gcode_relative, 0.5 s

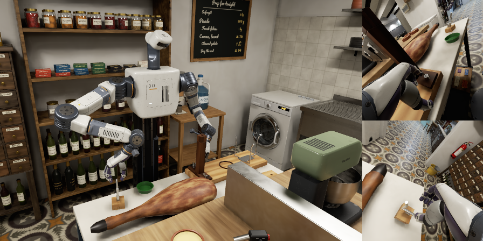R 371 -333 155, 0 0 -100, -23 -97 0, 34, tips 15 22 125, 21 71 125, 4 71 125, -12 72 122, -28 74 109. L 273 189 62, 8 -25 -96, -75 63 -22, 51, tips 15 -3 124, 15 -93 126, 6 -44 74, -10 -41 66, -22 -39 59. Base. Camera 1429 -593 841, -82 46 -34, 49 87 3

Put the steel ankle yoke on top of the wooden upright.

T1 G91 G1 X-0.5 Y1.2 Z-37.9 A0.0 B0.0 C0.0 S29.3
T1 M100 (thumb) -0.1 2.9 -0.2
T1 M100 (index) 0.0 -1.9 -1.0
T1 M100 (middle) 0.0 -1.3 -0.7
T1 M100 (ring) 0.0 -2.0 0.0
T1 M100 (little) -0.1 -1.9 0.0
T2 G91 G1 X-2.4 Y-15.0 Z0.2 A0.0 B0.0 C0.0 S50.3
T2 M100 (index) 0.1 3.4 -0.3
